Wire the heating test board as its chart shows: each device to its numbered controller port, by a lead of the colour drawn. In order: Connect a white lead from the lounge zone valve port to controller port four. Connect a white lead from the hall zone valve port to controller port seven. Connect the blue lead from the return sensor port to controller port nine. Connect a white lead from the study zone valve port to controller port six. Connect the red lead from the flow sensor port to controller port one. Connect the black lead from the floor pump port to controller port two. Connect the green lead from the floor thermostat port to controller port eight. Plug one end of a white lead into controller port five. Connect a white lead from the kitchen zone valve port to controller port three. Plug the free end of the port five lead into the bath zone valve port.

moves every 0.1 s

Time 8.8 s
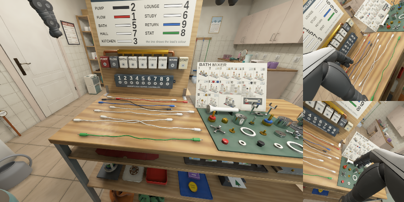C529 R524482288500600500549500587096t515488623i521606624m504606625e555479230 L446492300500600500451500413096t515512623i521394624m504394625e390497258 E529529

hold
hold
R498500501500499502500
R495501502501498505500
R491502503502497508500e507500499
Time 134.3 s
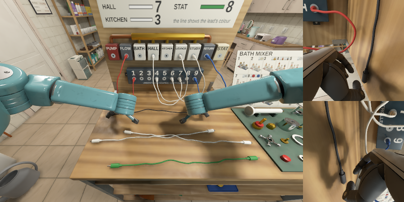C541 R573596340570571500503496600011t517528606i517566608m507543574e597523291 L448595338429571497507503400012t518472606i518434608m506457574e418531296 E500541

R501519502500506500500 L500520499500492501500
R500517501500504500500 L500517500
R500512501500502500500t500503500i500497499e494505504 L500512500t500497500i500503500
R500507500t501505500i501494499 L500507500t500495500i500505500e502501501
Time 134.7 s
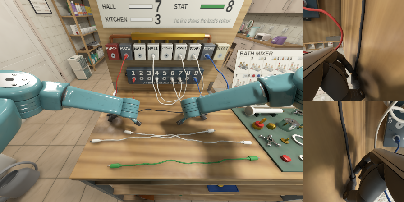C541 R574601340571571497508496600010t516529606i517565608m507543574e594527293 L448601337429570493513503401010t517471606i518435608m506457574e421536298 E500541

L500504500
Rt501503500i500495500 Li501505500
Ri500495500 Li500505500
Lt501498500i501505500
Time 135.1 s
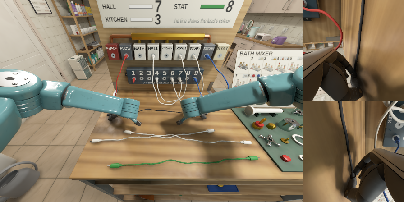C541 R573601340570571497508496600004t517533606i518560608m507543574e594527293 L448601338429570494513504401004t517468606i518439608m506457574e422536298 E500541

Rt501502500i501495500 Lt501498500i501505500
Rt501500500i500498499 Lt501497500i501505500
R501502499t501504499i501495498m500500498 L500502499t501500500i500502499
R501498499t502507497i502492496m500500497 L500497499t501496498i501505497m500500498
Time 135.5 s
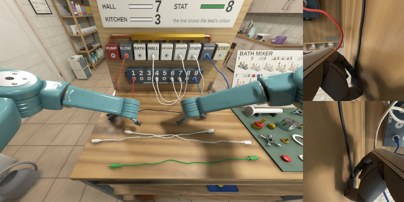C541 R574601340570571497508496600002t517533606i518559608m507543573e594527293 L448601337429570494513504401003t517467606i518441608m506457574e422535298 E500541

R500492499t502508497i502491496m500500497 L500491499t502493496i502509495m500500497
R500486500t501507497i501493497m500500497 L499485500500499500500m500500497
R500484500t500505498i500495498m500500497 L500485499t501496498i501505498m500500497e499485498
R500490500t500504498i500496498m500500497 L500490500500500500500i500504498m500500497e501488499
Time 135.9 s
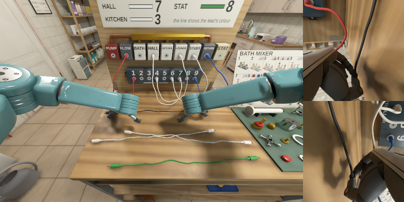C541 R574596340570571497508496600002t518533607i518558608m507543569e595525292 L448596337429570493513504401002t518467606i519442608m506457571e421532297 E500541

R500496500m500500497 Lm500500497e502495500
Ri501495498m500500497 Lm500500497
Rm500500497 L500500500t500496498m500500497
hold
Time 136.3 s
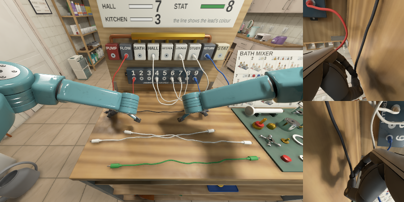C541 R574596340570571497508497600002t518533606i518558608m507543566e595524292 L448595337429570493513504401002t518467606i518442608m507457567e421531297 E500541

Rm500501498 Lm500500497
hold
hold
R500500495t500507497i501493496 L500500496t500493497i501507497m500499499
R500500487t501511495i502490494 L500500489t501490495i502510495e499495499
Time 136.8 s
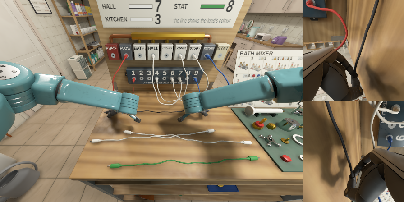C541 R574596340570571497508497600003t518533606i518558608m507544564e595524292 L448595337429570493513504401002t518467606i518442608m507457564e421531297 E500541

R500499474 L500499478e500486498
R500498460i502489494m500501499 L500497466m500499499e502483498
R497496455500499501500 L500495462500501500500t501489495e498485497
R493495459499497502500t502513493i503487493 L500491465500503500500t501487493i502512493
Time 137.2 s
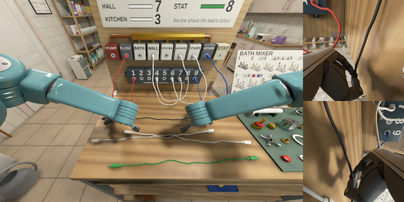C541 R573595327570571497508496600003t517534607i518558608m507545564e599523290 L448595326429570494512504401003t518467606i519442608m506455563e421525296 E500541

R485492473498493505500t502515491i503485491 L500485477500507500500t502485492i503514491
R478490488497489508500t502517490i504484489 L500479489500511500500t502483490i504516490
R473487498497487510500t502519489i504482488e506487493 L500474499500513500500t502481489i504518489
R471486502496486511500t502515492i503485491m500500499 L501472503500514500500t501485492i503514492m500500499
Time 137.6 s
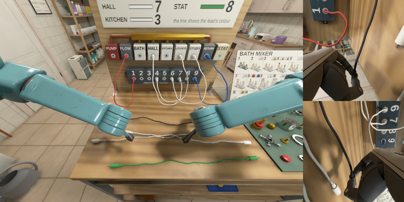C541 R565592319562578505493499600003t518533607i518558608m507545563e601520287 L448587319429571505498504400003t518466607i518442608m506455563e416519293 E500541

R470486504495485511500t501511494i502489494m500500498 L501471503500515500500t501489494i502511494
R470487505495485511500t501512493i502489493m500500499 L500472504500515499500i502510494
R470486505495484511500t501511494i502490494 L500472504500515499500
R470485504494484510500 L500471504500515499500
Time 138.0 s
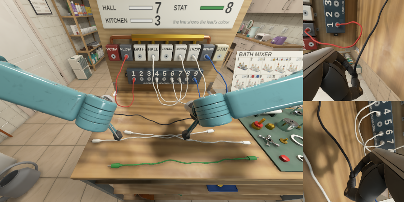C541 R551587321548587511472503596003t518533607i518558609m507545562e604518285 L448576321433571520476505403003t518467607i518442608m507455562e408512286 E500541

R470486504493484510500t501512493i502489493 L500471504500515500500
R470486505493485510500t501514492i503487492 L500471504500515500500
R470487505493484509500t502517490i504485490e499496498 L500473505500515499500t501487493i503512492
R469488505494484508500t502519489i504483489e496495501 L500473506500516499500t501485492i503514491e474495473
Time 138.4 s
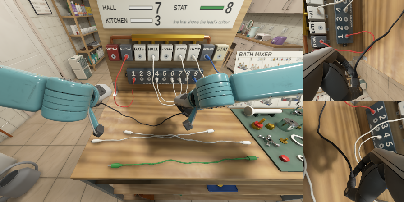C541 R540582323535593511453507588003t518533607i518558609m507545562e605516284 L449565323438571532458505409003t518467607i518442608m507455562e397508277 E500541

R467490505496484506500t501514492i503486492 L499476508500517499500t502483490i503516489e475499473
R464491505500483503500t501511494i502489494 L500478512500518499500t503482490i500518488
R462494505502483501500 L500480515501519499500t504480488i503520486
R460496506504482500500 L499481517501519499500t504478486i505520485
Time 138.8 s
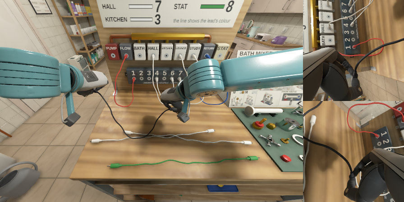C541 R523576325525595516430506571003t518533607i518558609m507545562e599514287 L449553329451572549434506425003t518466607i518442609m507455562e388508266 E500541

R461497506505482500500 L499483517500520499500
R461496506505482501500 L500483517500520499500
R461496506505483501500e478499510 L500483517500520499500
R460496507505483502500e476499509 L500483517500520499500
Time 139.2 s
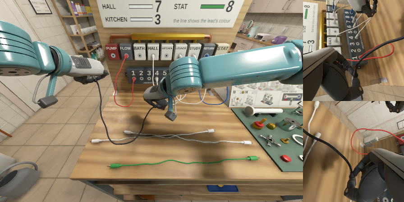C541 R506575328519594528414502552003t518533607i518558609m507545562e589515292 L450546336467573560416506446002t519466607i518442608m507455562e382513260 E500541

R463497510506483502500t501513493i503488492 L500485519500520499500
R468498516507483502500t501516491i503486491m500500501 L501487522500519499500
R476499527509484502500t502517490i503484489 L502491527500518499500
R485500539512486503500t503519489i501482488 L503496532500517499500
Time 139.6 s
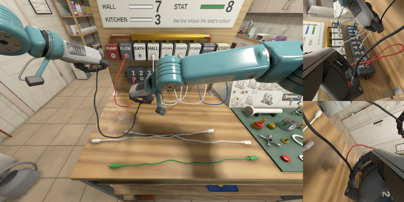C541 R492574335509591541405496530002t517534606i520558609m507545563e581517295 L451541345486573566405508471002t519466607i518442608m507455562e381515261 E500541

R492502548513487504500t504521487i503480485e498516505 L504501535500516500500e512504521
R496503553514487505500t504522486e498516505 L505503537500515500500e515506525
R497503554513487506500e495517505 L505503537500514500500e518510528
R497503552512488506500 L504503537500513500500e521513531
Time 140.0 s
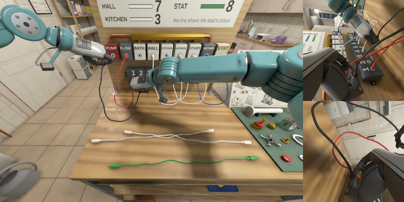C541 R489574354497583556401488512003t517534607i519558609m507545563e579524297 L453541358499574567401508490002t519466607i518442608m507455562e388517272 E500541

R498502548511491505500 L503502535501510500500e522510529
R500502541509495504500 L502502532501506500500
R501501530506498503500 L501501526501503500500
R501499519504499502500 L500500518
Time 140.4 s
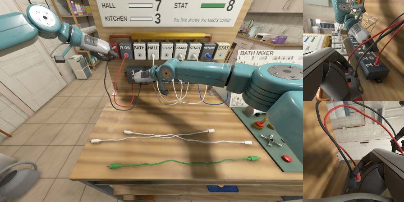C541 R488574373484574566402480499003t517534607i519558609m507545563e575533299 L455541373508574567400509503002t519466607i518442608m507455562e397520282 E500541

R500499510 L499499509
Rt503520487i504481486 Lt501480487i504519487
R500500501t503516490i503484489m500500499 L500500501t500484490i503515490
Rt502512493i502488492m500500498 Lt499488493i502512493m500499499
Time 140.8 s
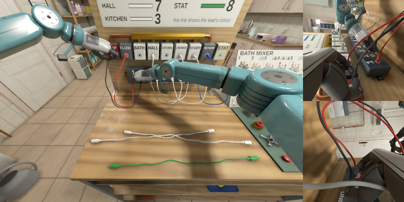C541 R488574376483573567402480498003t517534607i519558609m507545563e573536300 L455541376508574567400508503002t519466607i519442608m507455562e399521284 E500541

Rt502511494i502489493m500500499 Lt500489494i502510494
hold
Lm500501501
hold
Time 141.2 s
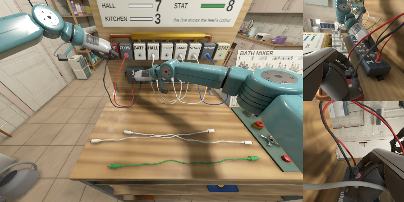C541 R488574376483572567402480498003t518533607i519558609m507545562e573536300 L455541376508574567400508503003t518466606i520442609m506454561e399521284 E500541

hold
hold
hold
hold
R500500501 L500500501
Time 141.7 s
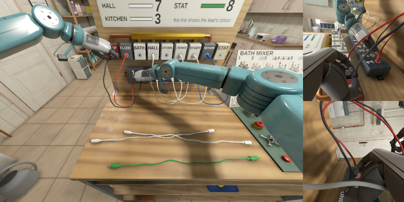C541 R488574376483572567402480498003t518533607i519558609m507545562e573536300 L455541376508574567400508503002t518466606i521442609m507455562e399521284 E500541

R500500503501500500500 L500500502
R500499504 L501500504
R500499505502501500500 L501500505
R500499506 L500500505
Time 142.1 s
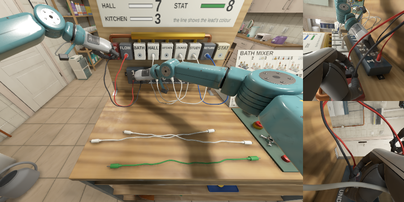C541 R488573378484571569402480498003t518533607i519558609m507545562e573536300 L455541378508574567400508503002t518466606i521442609m507455562e400521285 E500541

R500500506 L500500505
R500501505 L500500505501500500500
R501500504 L500500505
R501499504t501513493i502488493m500500501 L499500504
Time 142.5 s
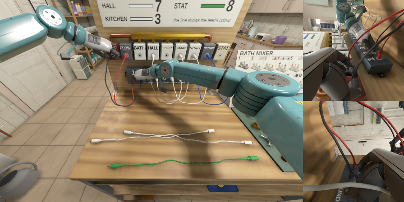C541 R488573380484571569402479498003t518533607i519558608m507545562e571538300 L455541379508573568400508503002t518466606i521442609m507455562e402522286 E500541

R501500504t501515492i503486492 L500500503
Rt501517490i503484490 Lt502488494i500512492
Rt501519489i504482489 Lt503485492i501514490
Rt501521487i504481487 Lt503483491i502516489
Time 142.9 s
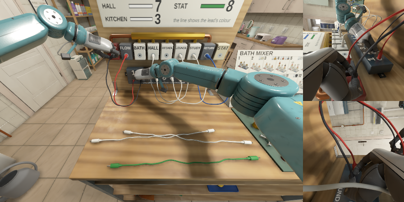C541 R488573380484571569402479498003t519534607i519558608m507545563e571538300 L455541380508573568400508503003t518466607i518442608m507455562e402522286 E500541

Rt502523485i505479485 Lt503481489i504518488
Lt503479487i505519487
Lt503478486i505520486
Ri505479485
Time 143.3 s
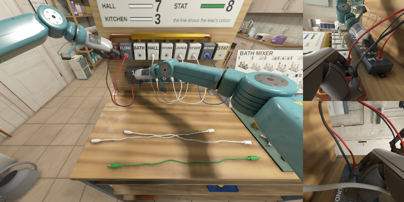C541 R488573380484571569402479498003t519534607i518558608m507545563e571538300 L455541380508573568400508503002t519466607i518442608m507455562e402522286 E500541

hold
R502500503 L498501502
R502500504 L497500503
R503500506 L496501505
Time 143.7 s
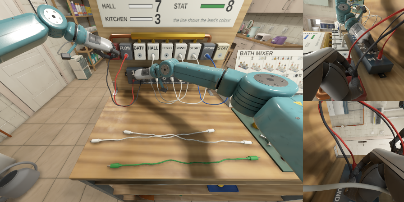C541 R488573380484571569402479498003t519534607i518558608m507545563e571538301 L455541380508573568400508503002t519466607i518442608m507455562e402522287 E500541

R503501508 L496502507
hold
hold
R503501506
hold
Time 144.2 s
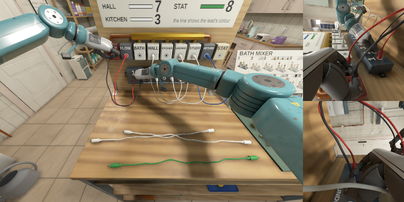C541 R488573381484571569402479498003t519534607i518558608m507545563e570539301 L455541381509573568400508504002t520466607i518442608m507455562e403522288 E500541

R504501507 L495503507
R504501508 L494503508
R504501510 L494503509
R504501512 L495503511
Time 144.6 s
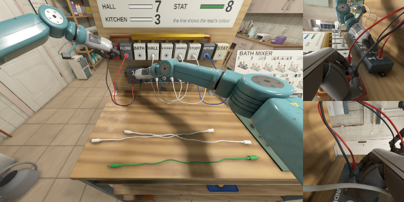C541 R488573382483571568402479498003t520534607i518558608m507545563e569540301 L455541382509573568400508504002t520466607i518442608m507455562e404522288 E500541

R504501513 L495504512
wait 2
Lt499479486
R504502508
Rt500522487i505480487 Lt499486493i503513493
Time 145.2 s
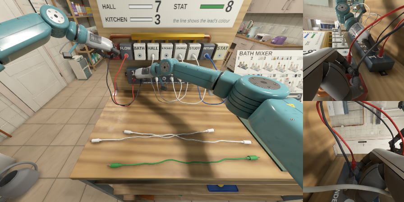C541 R488573383483571568402479498003t521534607i518558608m507545563e568540301 L455541383509573568400508504002t521466607i518442608m507455562e405522289 E500541

Rt499515492i503487492m500499504 L495504506t500498499i501503499
R503502507t498504498i501498498m500499506 L495504505t500501500i500499500
R503501506t497498500i500504500m500498509 L496503505t500502500i500499500
R502501505i500505500m500500505 L498503503t500504501i500499500
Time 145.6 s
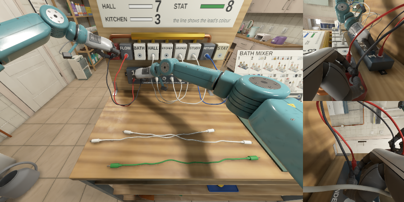C541 R488573383484571569402479498002t519534606i518559608m507544568e568540301 L454541383508573568400508503004t521466606i518439608m507455562e405522289 E500541

R501501501t497497500i499504500m500500506 L499501500t500503500
R499500498500499500500t499499500 L500499498500501500500t500501500
R499499497 Li500500499
R499499497i500499500 L502499499
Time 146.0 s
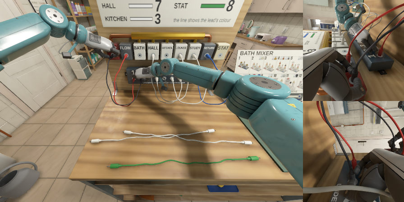C541 R488573383483571569402479498006t517532606i518563608m507544574e569540300 L454541383509573568400508504006t521469607i518439608m507455562e405522288 E500541

R499498497 L502497497e498494496
R499495495 L501494494i500499500m500500501
R500491491 L499492491t498500500m500501506
R501486487500501500500t500496500i499504500e512478498 L498491486500499500500t497504500i499495500m500500507
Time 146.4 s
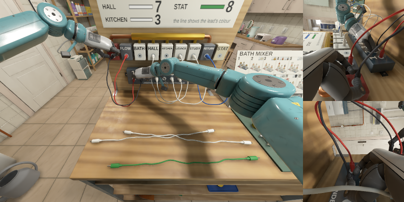C541 R488572381483571569402479498006t517532606i518562608m507544574e571538300 L455539381509573568400508504006t521468607i518438608m507456564e403521287 E500541

R502479479500502500500e516466496 L493489476500496500500t497504500m500500506
R503472471500503500500i500503500e519455491 L487489465500493500500m500500506
R504468463499503500500i500501500e521454487 L483491455500491500500t499501500m500501505
R506466459499504500500e523461485 L481493450500489499500
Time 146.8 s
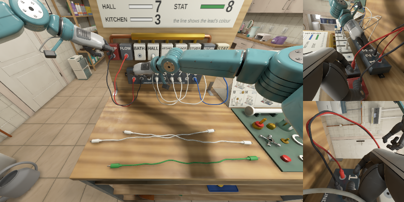C541 R489561370486570570402479501012t517528606i518566608m507544574e578521297 L450535368502573569400508495012t518472607i517434608m507456572e391517275 E500541

R507467458499505500500e523469485 L482494449500489499500
R507470458499507499500 L486497451499489500500
R508479459499510497500 L492503456498488501500
R510488461498514495500 L499511462498487502500
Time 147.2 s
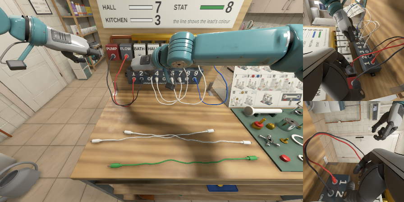C541 R493549353494571571402481511012t517528606i517566608m507544574e586512292 L443534348491572568403508478012t518472607i517434608m507457574e379516258 E500541

R511495463498517494500 L505516467499487503500
R512500463498518493500e492479492 L509518469498487503500
R512502462497518493500e487476491 L510519470498487502500
R513502463497519493500 L510519471498487502500
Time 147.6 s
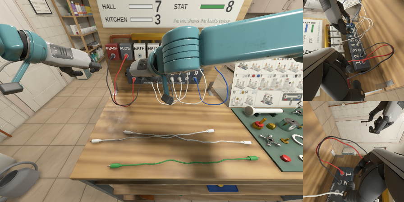C541 R499548337517572567407490535012t517528606i517566608m507544574e585503288 L445541334475573564408504460012t518472607i517434608m507457574e377516253 E500541

R513502464497518493500 L509518472498487502500e504489500
R511502469497516494500 L508516475498488502500e506487503
R508502477497512496500 L506512482499491502500e506492506
R504501486497508497500 L504508489499495501500e504496505
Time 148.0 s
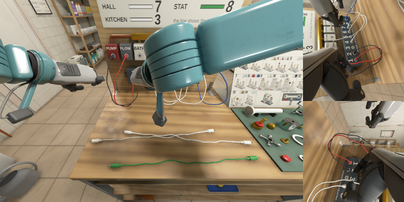C541 R504548324536572559416498554012t517528606i517566608m507544574e578495285 L448548323463573558416501446012t518472607i517434608m507457574e379512255 E500541

R502501494
L501501499
hold
hold
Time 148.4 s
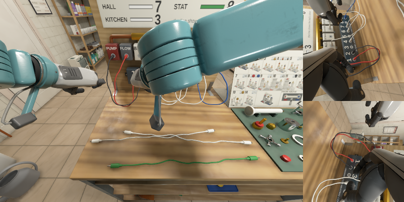C541 R505549322539572557418500557012t517528606i517566608m507544574e577495284 L449549322462573557417500444012t518472607i517434608m507457574e379512255 E500541

hold
hold
B498498500
B491492500
B481483500
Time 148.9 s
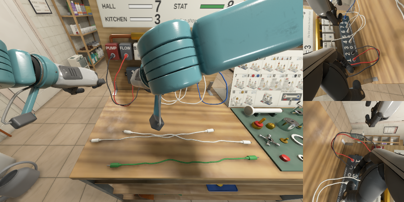C541 R505549322540572557418500557012t517528606i517566608m507544574e577494284 L449549322462573557417500444012t518472607i517434608m507457574e380512254 E500541

B470474500
B461467500
B456463500
B455462500
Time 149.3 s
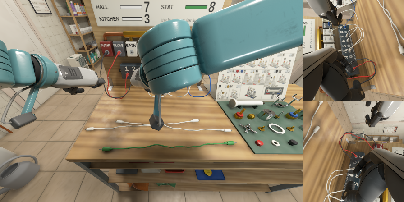C541 R505549322540572557418500557012t517528606i517566608m507544574e579495282 L449549322462573557417500444012t518472607i517434608m507457574e381512252 E500541

B458464499
B464469499
B473477500
B484486500
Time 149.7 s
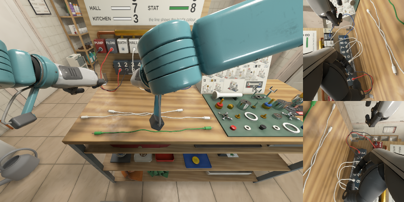C541 R505549322539572557418500557012t517528606i517566608m507544574e576495285 L448549322462573557417500444012t518472607i517434608m507457574e379512256 E500541

hold
hold
hold
hold
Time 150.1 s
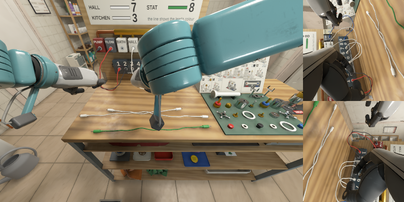C541 R505549322539572557418500557012t517528606i517566608m507544574e577495284 L449549322462573557417500444012t518472607i517434608m507457574e379512255 E500541

hold
hold
hold
R505504501500502500500 L500504502500497500500
